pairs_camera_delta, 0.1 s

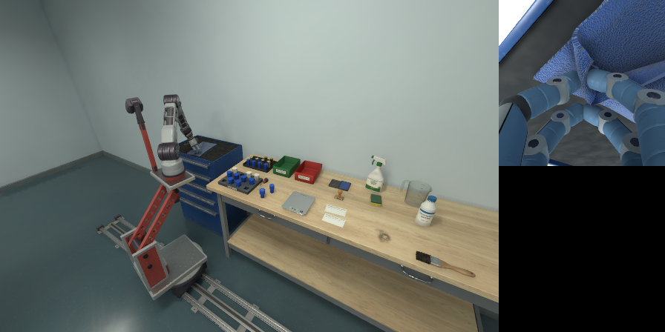R -504 -146 2188, 38 77 52, -27 -45 85, 2, tips 17 -6 147, 18 11 146, -18 6 147, -18 -3 148. Base. Camera 984, -5 -88 -48

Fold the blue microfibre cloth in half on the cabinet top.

position x=+1 y=+1 z=-3 grip=-2 thumb thumb_x=+1 thumb_y=+7 thumb_z=-5 index index_x=+0 index_y=-14 index_z=-7 middle middle_x=+0 middle_y=-14 middle_z=-9 ring ring_x=+0 ring_y=+15 ring_z=-10 | base forward=+0 left=+0 turn_left=+0.0
